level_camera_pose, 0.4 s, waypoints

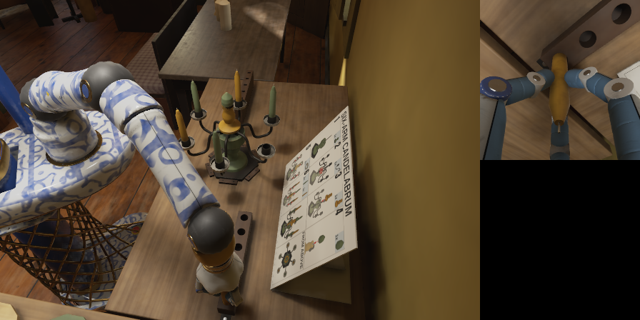R -70 692 267, 0 100 1, 98 0 18, 13, tips 0 -15 146, 12 7 146, -13 7 146. Base. Camera 1551, -4 72 69, 100 5 0
R482673317500600501598500518013t500500500i500500500m500500500 B500500500

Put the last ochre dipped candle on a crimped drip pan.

R483661319500600501598500518000t500511494i485492491m514492492
